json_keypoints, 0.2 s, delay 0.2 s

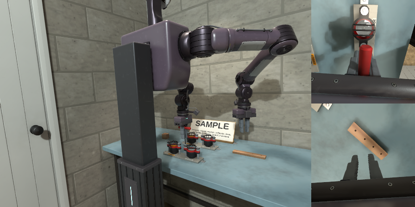R 440 -269 146, 0 0 -100, 74 -67 0, 20. L 240 -5 125, 0 -1 -100, -100 6 0, 13. Base. Camera -600 -560 439, 74 67 -11, 66 -75 -7
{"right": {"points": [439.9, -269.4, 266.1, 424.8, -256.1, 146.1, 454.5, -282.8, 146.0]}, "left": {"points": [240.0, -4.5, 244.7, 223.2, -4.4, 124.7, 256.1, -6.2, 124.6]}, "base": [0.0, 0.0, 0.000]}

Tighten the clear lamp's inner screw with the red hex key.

{"right": {"points": [440.0, -269.2, 266.0, 424.8, -256.0, 146.0, 454.5, -282.8, 146.0]}, "left": {"points": [242.7, -6.6, 244.2, 236.4, 0.7, 124.2, 250.2, -13.8, 124.2]}, "base": [-0.1, -0.1, 0.000]}
